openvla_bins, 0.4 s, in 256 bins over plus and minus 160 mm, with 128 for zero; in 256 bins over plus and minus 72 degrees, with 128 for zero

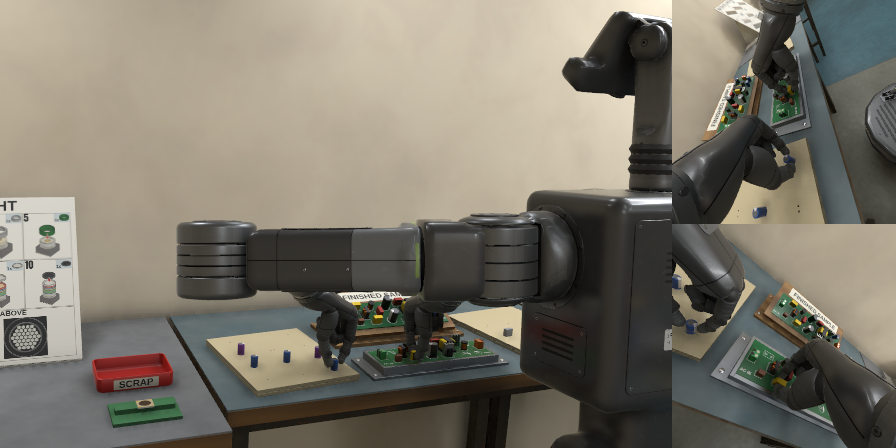R 145 228 1311, -7 96 26, -32 -27 91, 1, tips 15 36 124, 17 59 126, 7 45 63, -10 43 56, -22 42 51. L -1 232 1264, -5 98 19, -72 9 -69, 4, tips 15 -32 124, 16 -60 126, 7 -43 74, -10 -41 66, -21 -40 59. Camera 1301, 6 -98 -19

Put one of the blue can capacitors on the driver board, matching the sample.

128 128 128 128 128 128 17 128 124 128 127 130 128 128 128 129 128 128 129 128 127 129 128 128 128 128 128 128 0 129 124 127 129 133 126 128 128 127 128 128 128 128 128 128
